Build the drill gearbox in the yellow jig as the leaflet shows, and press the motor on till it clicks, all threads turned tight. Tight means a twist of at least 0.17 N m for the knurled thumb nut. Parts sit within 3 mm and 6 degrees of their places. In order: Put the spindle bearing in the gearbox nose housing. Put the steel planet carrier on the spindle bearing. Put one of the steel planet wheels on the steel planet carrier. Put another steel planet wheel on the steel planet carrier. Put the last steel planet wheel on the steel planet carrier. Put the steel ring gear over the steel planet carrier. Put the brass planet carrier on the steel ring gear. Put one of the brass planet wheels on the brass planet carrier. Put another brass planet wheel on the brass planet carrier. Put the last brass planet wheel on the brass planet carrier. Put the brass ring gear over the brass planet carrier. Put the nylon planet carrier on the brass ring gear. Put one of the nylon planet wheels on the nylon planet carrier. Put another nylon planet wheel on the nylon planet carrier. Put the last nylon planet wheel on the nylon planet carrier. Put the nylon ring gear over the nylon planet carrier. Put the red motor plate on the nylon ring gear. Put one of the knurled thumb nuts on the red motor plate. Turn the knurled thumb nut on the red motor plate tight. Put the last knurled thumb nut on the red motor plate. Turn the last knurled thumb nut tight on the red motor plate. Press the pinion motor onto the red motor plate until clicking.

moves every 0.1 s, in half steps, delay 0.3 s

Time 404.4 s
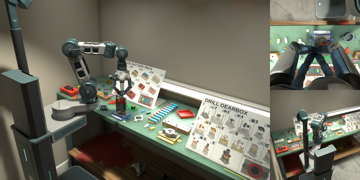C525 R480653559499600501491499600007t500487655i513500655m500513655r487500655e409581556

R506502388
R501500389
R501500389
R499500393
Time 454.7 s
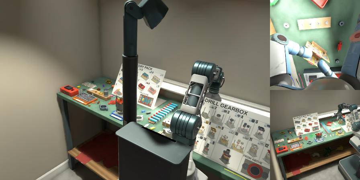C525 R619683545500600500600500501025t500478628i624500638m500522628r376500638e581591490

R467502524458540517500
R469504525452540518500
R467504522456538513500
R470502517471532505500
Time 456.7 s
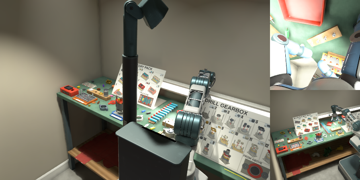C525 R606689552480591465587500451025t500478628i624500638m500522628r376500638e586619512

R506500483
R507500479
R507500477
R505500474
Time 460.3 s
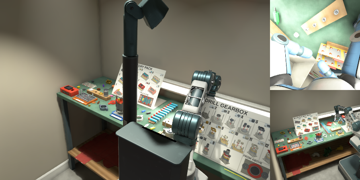C525 R611690539481591464589501454025t500478628i624500638m500522628r376500638e586609507

R498498496
R499494506
R499488508
R499482506
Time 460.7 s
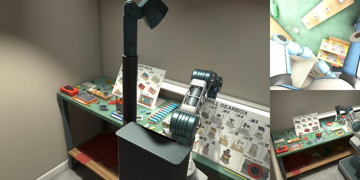C525 R611690535481592465589500454025t500478628i624500638m500522628r376500638e585606504

R500478504
R500472502
R500468502
R500478502
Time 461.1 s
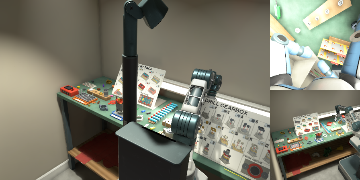C525 R611688537481592464589500454025t500478628i624500638m500522628r376500638e585606505

hold
R500500500
hold
hold
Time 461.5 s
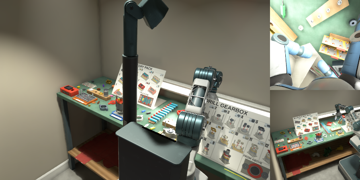C525 R611682537481592464589500454025t500478628i624500638m500522628r376500638e586604503

R500492500504500498500
R500484500511500495500
R498482500519500490500
R498488496524500487500e446458463
R499490494528500483500e452450450
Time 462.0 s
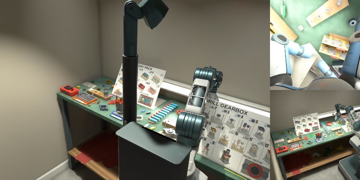C525 R611682537481592465589500454025t500478628i624500638m500522628r376500638e586604503

R501490494530500483500
R498490498528500485500
R496492500523500489500
R500494498517500492500
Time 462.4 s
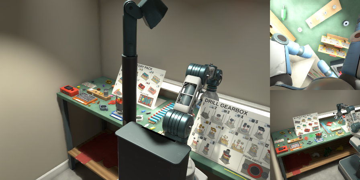C525 R611680537490598481589500454025t500478628i624500638m500522628r376500638e575595496

R500494496513500493500
R500496498
hold
hold
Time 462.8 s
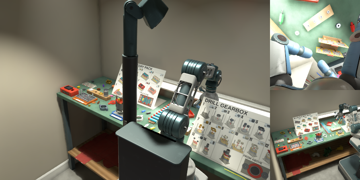C525 R611678537498600498589501454025t500478628i624500638m500522628r376500638e568588487

hold
hold
Rt500498504i498500502m500502504r502500502
Rt500485518i491500507m500515519r509500507
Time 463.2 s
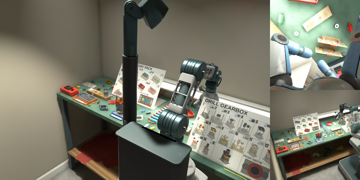C525 R611678537500600501589500454025t500478628i624500638m500522628r376500638e567587486

Rt500462529i482500513m500542530r518500513
Rt500440524i475500516m500559525r524500515
Rt500448511i478500513m500552513r522500513
Rt500469500i485500508m500531502r515500508
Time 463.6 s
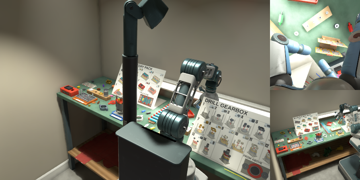C525 R611678537500600501589500454042t500469641i620500642m500530640r381500642e567587486

hold
Rt500495499m500509498
hold
Rt500511499i487500500m500491498r513500500
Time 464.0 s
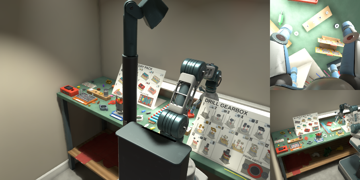C525 R611678537500600501589500454157t500411659i596500657m500586659r404500657e567587486

R502500502t500511499m500489499
R504500504t500510499i489500499m500490499r511500499
R504502504t500511500i489500500m500490500r511500500
R505502505t500513500i488500500m500488500r512500500
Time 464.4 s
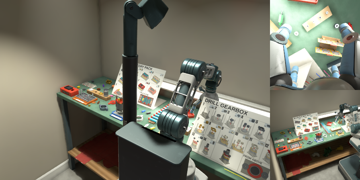C525 R611677537500600501589500454153t500414658i588500658m500587658r412500658e567587486

R505500507t500512500i488500500m500488500r512500500
R505500509t500511500i488500500m500489500r511500500
R505502509t500512500i488500500m500489500r512500500
R505502507t500512500i488500500m500488500r512500500
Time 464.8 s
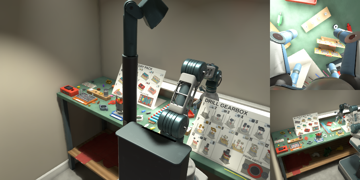C525 R612678538500600500589500454125t500429658i574500658m500573658r427500658e568588487

R505500507t500512500i488500500m500489500r512500500
R505500507t500512500i488500500m500488500r512500500
R505500509t500512500i488500500m500488500r512500500
R507502509t500512500i488500500m500488500r512500500
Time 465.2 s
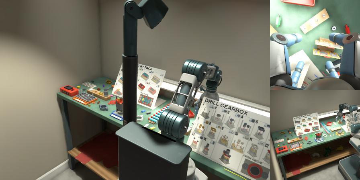C525 R613678540500600500589500454097t500444658i560500658m500560658r440500658e569589488

R505502507t500512500i488500500m500488500r512500500
R505502507t500512500i488500500m500487500r513500500
R505500509t500512500i487500500m500487500r513500500
R505500509t500513500i488500500m500487500r513500500
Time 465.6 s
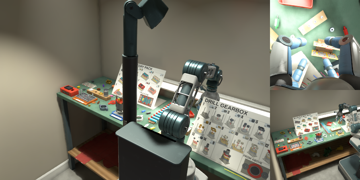C525 R614678542500600500589500454068t500459658i546500658m500546658r454500658e570590489

R505500507t500511500i487500500m500487500r513500500
R505500507t500506500i488500500m500488500r512500500
R505502507t500503500i494500500m500494500r506500500
R505502509i498500499m500498499r502500499
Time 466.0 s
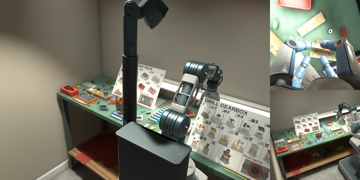C525 R615678543500600500589500454038t500474658i531500658m500531658r469500658e571591490

R505500509t500505498i495500497m500494497r506500497
R505500509t500501500i498500500m500498500r502500500
R505502507
R505502507
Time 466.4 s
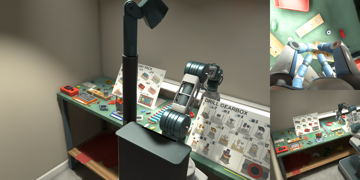C525 R616679545500600500589500454025t500479658i523500657m500523657r478500657e572592491

R505500507500502500500t500499500
R505500507
R505502509
R505502509
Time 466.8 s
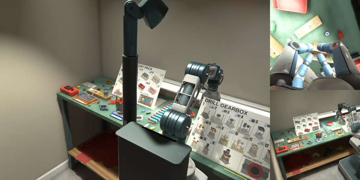C525 R617679547500600500589500454022t500480658i521500658m500521658r479500658e574593493

R505502507
R507500507
R507502507
R505502509
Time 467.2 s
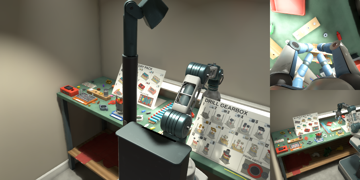C525 R618679548500600500588500453022t500480657i521500658m500521658r479500658e575594494

R503502508
R505502509
R505504507
R505504507
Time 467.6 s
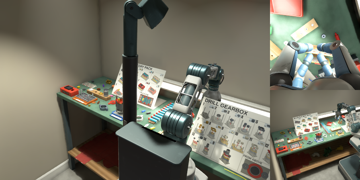C525 R620680550500600500588500453022t500480657i521500658m500521658r479500658e576596495

R505502507
R505502507
R505504507
R505504507
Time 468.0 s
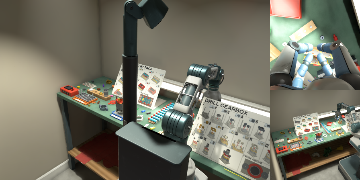C525 R621680551500600500588500453022t500480657i521500658m500521658r479500658e577597496

R505504507
R505504507
R505504507
R505504507
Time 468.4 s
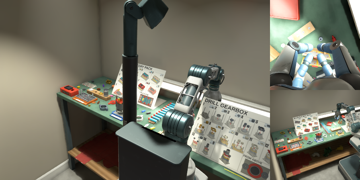C525 R622681553500600500588500453022t500480657i521500658m500521658r479500658e579598497

R503504506
R503502506
R504502504
R504502502
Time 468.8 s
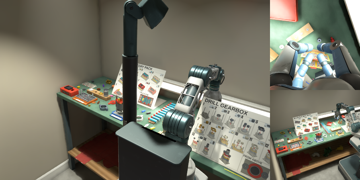C525 R623682554500600500588500453022t500480657i521500658m500521658r479500658e580600498

R502502502
hold
hold
R500500500
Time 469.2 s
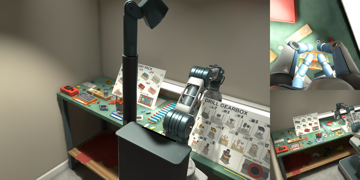C525 R624682555500600500588500453022t500480657i521500658m500521658r479500658e581601499

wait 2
R498500498500504500500
R497500494500508500500
R493500489500514500500
R491500489500518500500
R491500489500520500500
R491502489500518500500
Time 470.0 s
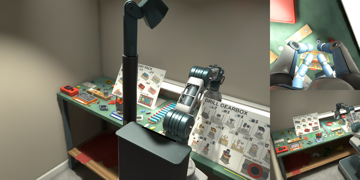C525 R623683555500600500587500451022t500480657i521500658m500521658r479500658e580601499

R493500491500514500500
R497500494500510500500
hold
hold
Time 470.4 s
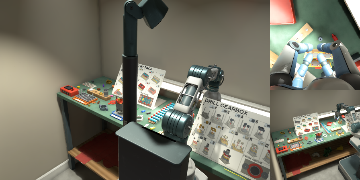C525 R621683553500600501580500440022t500480657i521500658m500521658r479500658e578599497

hold
R502498502500494500500
R503498506500488500500
R507500509500480500500
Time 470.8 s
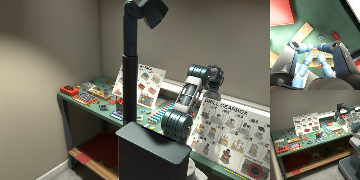C525 R621683552500600501577501436022t500480657i521500658m500521658r479500658e578598497

R511500511500476500500
R511500511500476500500
R509500511500478500500
R507500509500484500500
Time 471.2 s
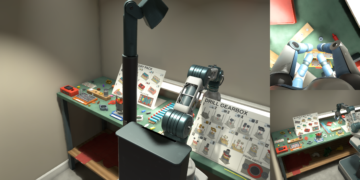C525 R621683553500600500582500443022t500480657i521500658m500521658r479500658e579599498

R505498507500488500500
hold
hold
hold
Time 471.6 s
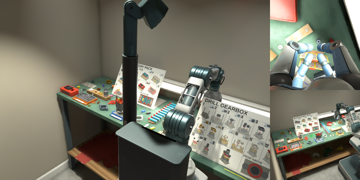C525 R623683555500600500590500456022t500480657i521500658m500521658r479500658e581601499

R505516505
R509536511
R511558511
R509570509
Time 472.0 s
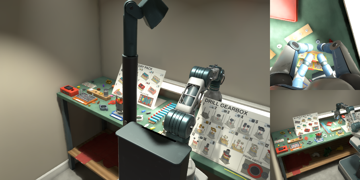C525 R624683556500600500591500459022t500480657i521500658m500521658r479500658e581601499

R505556505
R502534502
R498516500
R498508500
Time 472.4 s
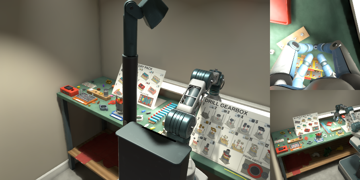C525 R626693558500600500591500458022t500480657i521500658m500521658r479500658e584606503

R500504500
hold
hold
Rt500505500i495500500m500495500r505500500
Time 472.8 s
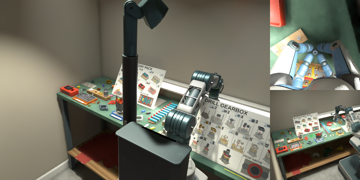C525 R626698558500600500591500458022t500480657i521500658m500521658r479500658e585608504

hold
Rt500505500i495500500m500494500r506500500
Rt500505500i494500500m500494500r506500500
Rt500505500i495500500m500494499r506500500
Rt500501500i499500499m500497499r502500499
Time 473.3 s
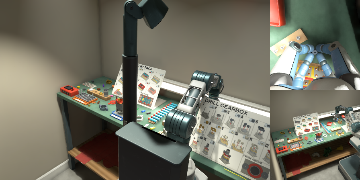C525 R626698558500600500591500458015t500484658i517500658m500518658r483500658e585608504

Rt500501499i498500498m500497498r503500498
Rm500497498
hold
Rr502500499
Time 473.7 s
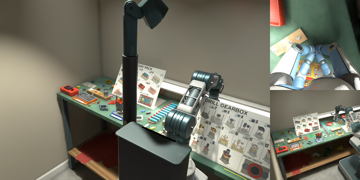C525 R626698558500600500591500458011t500486658i516500658m500516659r485500659e585608504

R500500500
R500494500
R500486500
R500480500
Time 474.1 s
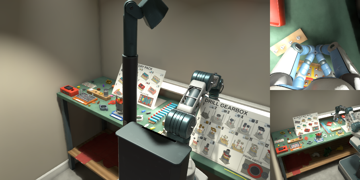C525 R626698558500600500591500458011t500486658i515500658m500516658r486500658e585608504

R500472500
R500462500
R500454500
R500452500
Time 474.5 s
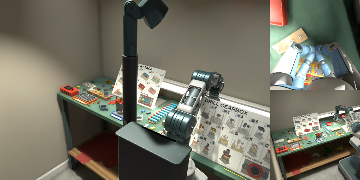C525 R626695558500600500591500458011t500486658i515500658m500516658r485500658e585607503

R500462500
hold
R500496498500500500500
hold
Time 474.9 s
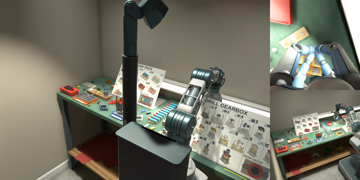C525 R626687558500600500591500459011t500486658i515500658m500516658r485500658e584604502

hold
R486496498500494500500
R470492498500486500500
R452486498500478500500e461480493
